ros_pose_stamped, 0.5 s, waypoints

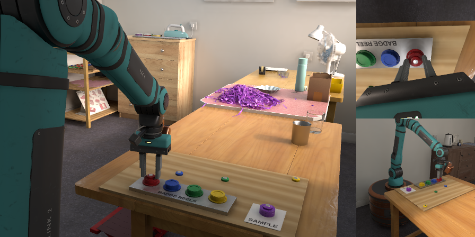R 667 -12 52, 0 0 -100, 0 100 0, 34. Camera -244 -292 508, 94 21 -29, 22 -97 3
pose: {position: {x: 0.6674, y: -0.0117, z: 0.0518}, orientation: {x: 0.000, y: -1.000, z: 0.001, w: 0.001}}
gripper: {position: 0.0336}

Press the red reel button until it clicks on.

pose: {position: {x: 0.6679, y: -0.0117, z: 0.0629}, orientation: {x: 0.000, y: -1.000, z: 0.001, w: 0.001}}
gripper: {position: 0.0030}
